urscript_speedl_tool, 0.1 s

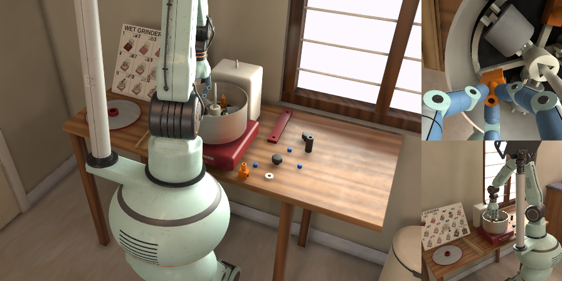R -66 768 1245, -8 100 -4, 72 3 -70, 9, tips 0 -12 146, 10 6 146, -11 7 145. Base. Camera 979, -1 61 79, 100 2 0

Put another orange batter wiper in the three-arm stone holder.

speedl(in_tool([0.001, 0.001, 0.075, 0.02, 0.11, 0.00]), a=5)
rq_move(255)
set_thumb([0.000, 0.000, 0.000])
set_index([0.000, 0.000, 0.000])
set_middle([0.000, 0.000, 0.000])
set_base([0.000, 0.000, 0.00])
